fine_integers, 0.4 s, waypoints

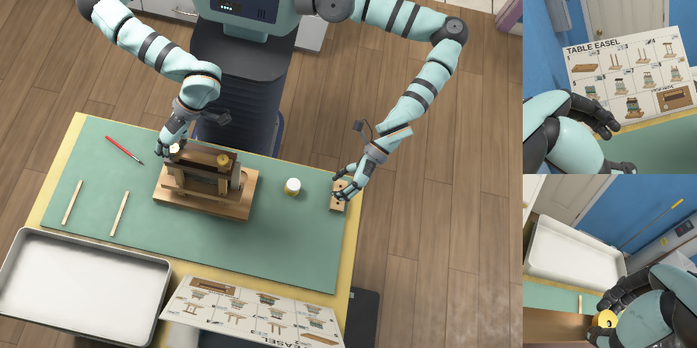R 542 -55 319, 0 0 -100, 81 -59 0, 18, tips 14 25 104, 20 53 104, 5 58 105. L 494 351 221, 19 -58 -79, -98 -15 -13, 34, tips 12 -16 104, 20 -62 105, 6 -63 105. Base. Camera 999 161 1312, -41 -1 -91, -21 97 9
54210,-5518,31924,-28012,-14180,47,1825,1449,2479,10393,1955,5343,10445,499,5786,10542,49370,35068,22132,20064,-18051,7997,3428,1221,-1592,10442,2015,-6236,10505,551,-6323,10517,0,0,0

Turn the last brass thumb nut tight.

54195,-5640,32020,-29405,-11139,-56,378,1149,3380,10093,1974,5206,10450,509,4987,10280,49367,34991,22179,20065,-18053,7998,3483,1176,-1559,10444,2006,-6178,10510,548,-6330,10514,-5,-6,-2
